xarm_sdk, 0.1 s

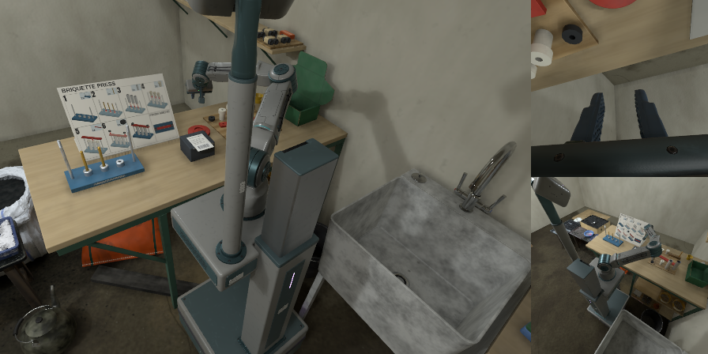R 703 -190 184, 59 -22 -77, 34 94 0, 32. Base. Camera -500 478 866, 54 -54 -65, -63 -77 11
arm.set_servo_cartesian([702.6, -189.8, 184.3, -179.9, 39.3, 160.0])
arm.set_gripper_position(247)
base.move(0.0, 0.0, 0.0)

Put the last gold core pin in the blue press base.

arm.set_servo_cartesian([707.6, -249.2, 179.5, -179.8, 40.0, 156.4])
